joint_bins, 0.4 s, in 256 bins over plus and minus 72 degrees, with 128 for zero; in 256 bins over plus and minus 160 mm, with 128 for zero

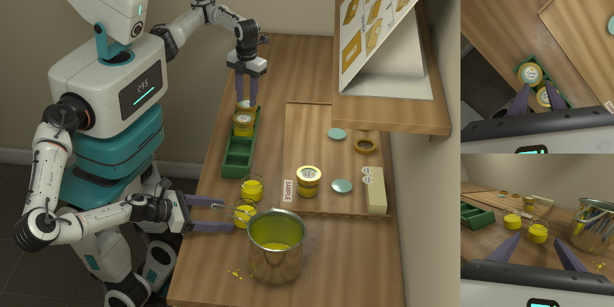R joints 63 62 -108 131 -34 -32 -82, 437 -71 46, 67 65 -34, 70 -72 0, 92. L joints 116 99 -105 135 95 -100 -62, 275 388 114, 0 0 -100, 99 -16 0, 42. Torso joints 369. Base. Camera 1087 -1220 1290, -38 69 -61, 88 47 -1

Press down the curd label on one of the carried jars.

128 128 128 128 128 128 128 183 127 137 130 125 124 126 116 1 128 128 128 128
